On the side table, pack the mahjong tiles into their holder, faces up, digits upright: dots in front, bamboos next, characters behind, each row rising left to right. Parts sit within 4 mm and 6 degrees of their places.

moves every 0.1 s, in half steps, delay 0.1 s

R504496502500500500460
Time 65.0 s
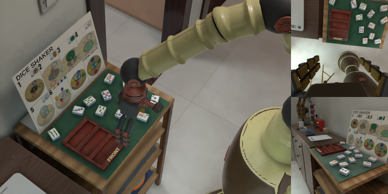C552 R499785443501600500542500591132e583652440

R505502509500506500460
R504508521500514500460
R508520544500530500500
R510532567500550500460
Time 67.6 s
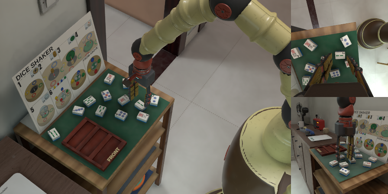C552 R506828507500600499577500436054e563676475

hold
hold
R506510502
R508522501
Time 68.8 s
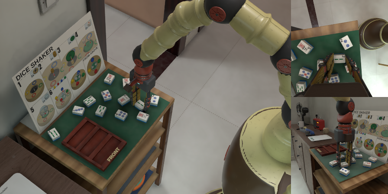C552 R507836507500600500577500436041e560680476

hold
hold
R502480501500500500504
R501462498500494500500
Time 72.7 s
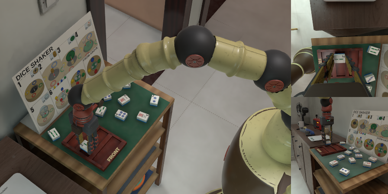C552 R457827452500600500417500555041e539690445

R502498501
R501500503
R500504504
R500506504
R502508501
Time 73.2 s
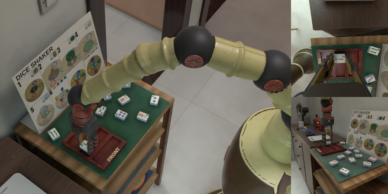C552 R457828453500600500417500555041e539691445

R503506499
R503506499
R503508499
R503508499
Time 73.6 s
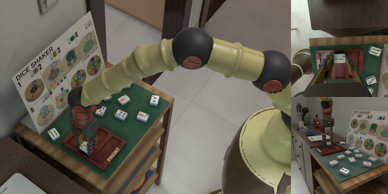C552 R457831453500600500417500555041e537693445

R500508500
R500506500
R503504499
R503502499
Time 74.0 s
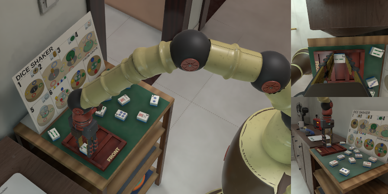C552 R456833452500600500417500555041e537694445

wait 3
R504496502500500500510
R504496502500500500507
hold
hold
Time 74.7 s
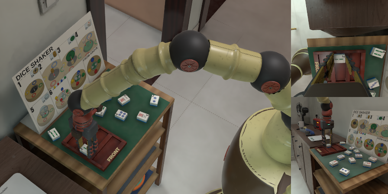C552 R456834452500600500417500555041e536694445

hold
hold
hold
hold
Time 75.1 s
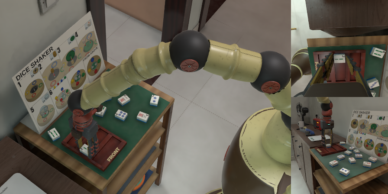C552 R456834452500600500417500555048e536694445

R504488502500500500506
R504472502
R519464516500510500500
R545466542500524500500
R569478563500534500500
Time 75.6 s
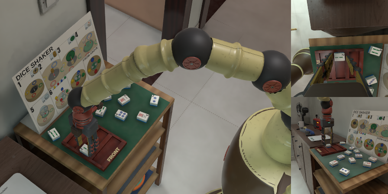C552 R457830454500600500418500558051e539691446

R576486572500538500500
R579496576498540499500
R578498575498542499500
R580498574501542498500
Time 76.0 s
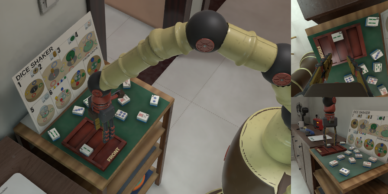C552 R473827468499600500437500578054e547683454

R580496574501542498500
R580496574501542498500
R579498576501542498500
R579498576501540498500
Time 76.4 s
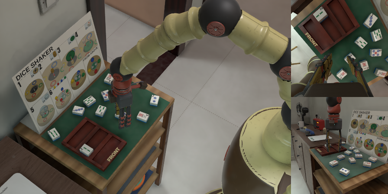C552 R490827484499600499465500594054e556677462

R580498574501540498500
R580496574501542498500
R580496574503542499500
R572500568503538499500
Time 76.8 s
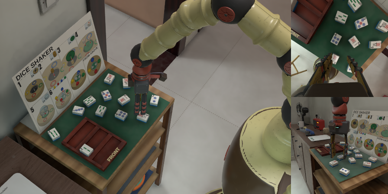C552 R507827500500600499496501600054e564674471

R561506557501530498500
R544510542501522498500
R525512523501514498500
R511508509
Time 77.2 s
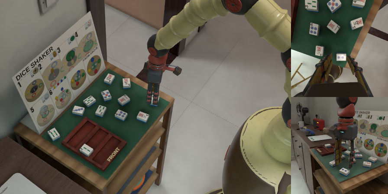C552 R520829513500600499520501598054e570673478

hold
R503498499502500501500
hold
hold
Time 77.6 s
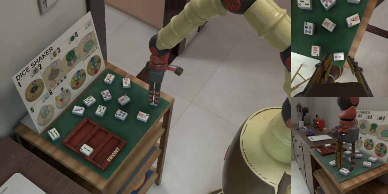C552 R521830514500600500522500598054e570674479

R500506496
R498516495
R500524496
R501522498500500500482
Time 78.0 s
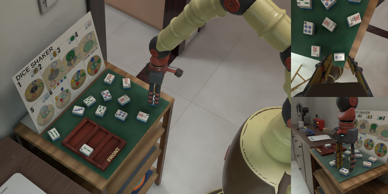C552 R521833514500600500522500598054e568676480

R503514499
hold
R502498501
hold
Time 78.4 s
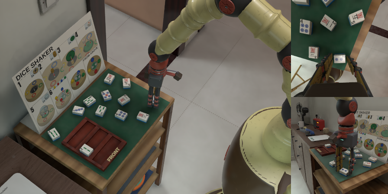C552 R521836513500600500522500598048e567678480

hold
hold
R503498499500500500493
R503498499500500500504
hold
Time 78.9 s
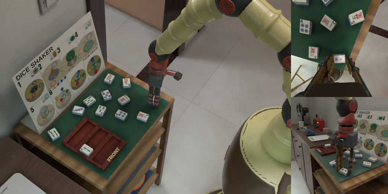C552 R521836513500600500522500598041e567678481

hold
R503482499
R500464496500498500500
R487446479500486500500
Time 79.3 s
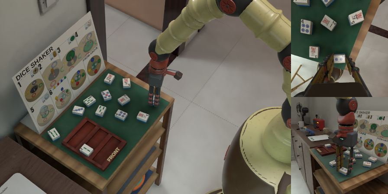C552 R521833513500600500522500598041e569676479

R472440458500474500500
R453458435500466500500
R440484419500460500500
R437498412498456499500
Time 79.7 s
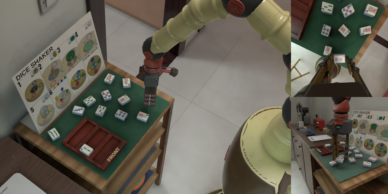C552 R513824503500600500502500600041e569671472

R436498413497456501500
R438496414499458502500
R439496412499458502500
R440496413497456501500
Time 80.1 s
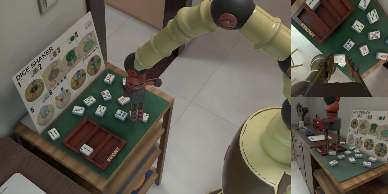C552 R499825484501600501470499595041e562673462

R438496414497456501500
R437496416497458501500
R437498416499458502500
R439498417499458502500
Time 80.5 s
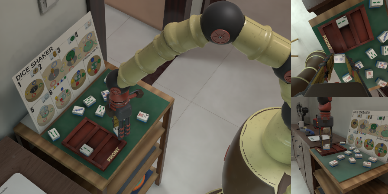C552 R485825465501600500441500581041e555676453

R441496418499458502500
R450498428497464501500
R461502443497472501500
R475504466498482504500
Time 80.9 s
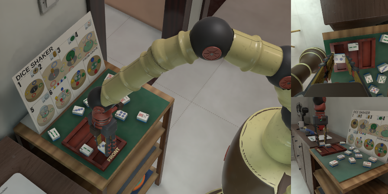C552 R473825448501600501420501560041e548681443

R486506481498490504500
R497506492
R501504498
hold
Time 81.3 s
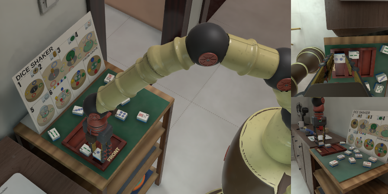C552 R469827444500600500416500555041e545683441

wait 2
R504498502
R504502502
R502506501500502500500
R502508501
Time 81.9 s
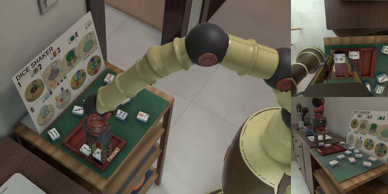C552 R469828444500600500416500555041e545684441

R502508501500500500500
R503506499
R503506499
R503508499
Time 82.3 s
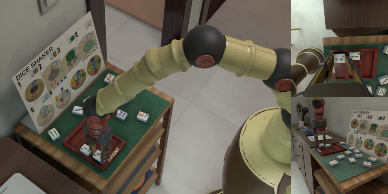C552 R469831444500600500417500555041e544686441

R503508499
R501508498
R502506501
R502504501
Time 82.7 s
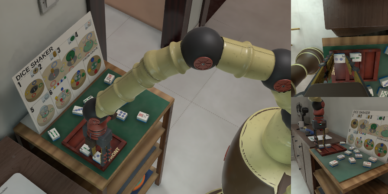C552 R469833444500600500417500555041e543687441

R502500501
hold
hold
R502498501500500500510
R502498501500500500507
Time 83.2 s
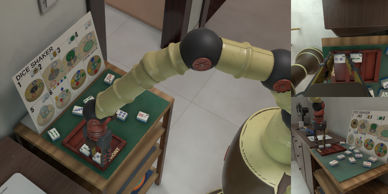C552 R469834444500600500417500555041e542688441

hold
hold
hold
hold
